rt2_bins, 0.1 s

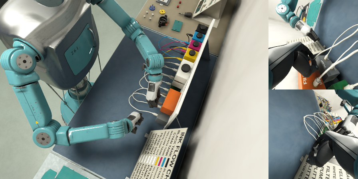R 523 -163 87, 43 0 -91, -1 100 0, 11, tips 18 29 106, 17 65 108, 7 44 74. L 561 -30 144, 51 0 -86, -1 100 -1, 0, tips 18 -37 105, 19 -54 108, 7 -44 71. Base. Camera 571 -446 1088, -14 41 -90, 90 43 6

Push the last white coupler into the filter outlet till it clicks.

0 128 128 128 128 128 128 225 128 128 128 128 128 128 128 128 128 129 128 129 128 128 128 254 127 131 130 127 125 131 128 128 127 128 128 128
